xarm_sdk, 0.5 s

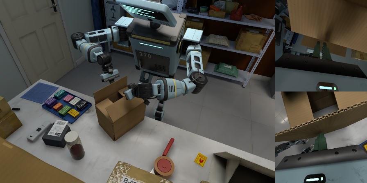R 452 -128 958, 26 44 -86, 87 -49 1, 0. L 512 -9 1035, -39 -69 -61, 90 -43 -9, 9. Base. Camera 1196 342 1729, -69 -28 -67, -40 92 2
right.set_servo_cartesian([451.6, -127.5, 958.5, 179.3, -30.4, 61.0])
right.set_gripper_position(0)
left.set_servo_cartesian([511.8, -9.5, 1034.7, -172.0, 51.9, 70.8])
left.set_gripper_position(67)
base.move(0.0, 0.0, 0.0)

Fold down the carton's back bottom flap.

right.set_servo_cartesian([434.6, -119.4, 953.0, 179.2, -30.4, 64.1])
right.set_gripper_position(4)
left.set_servo_cartesian([540.4, 17.8, 1032.7, -152.1, 32.0, 115.3])
left.set_gripper_position(339)
base.move(0.0, -0.2, 0.0)
